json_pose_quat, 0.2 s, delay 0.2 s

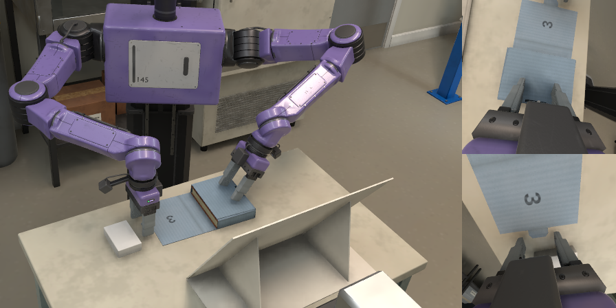R 536 -56 21, 0 0 -100, 91 41 0, 60. L 442 174 50, 19 -46 -87, -93 -38 0, 56. Camera 1600 -55 1010, -80 15 -58, 11 99 10
{"right": {"position": [0.536, -0.056, 0.021], "rotation": [0.002, -0.544, -0.839, 0.000], "gripper": 0.060}, "left": {"position": [0.442, 0.174, 0.050], "rotation": [0.143, 0.801, -0.540, 0.215], "gripper": 0.056}}

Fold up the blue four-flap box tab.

{"right": {"position": [0.530, -0.038, 0.036], "rotation": [0.002, -0.607, -0.794, 0.000]}, "left": {"position": [0.442, 0.174, 0.045], "rotation": [0.142, 0.801, -0.540, 0.214]}}
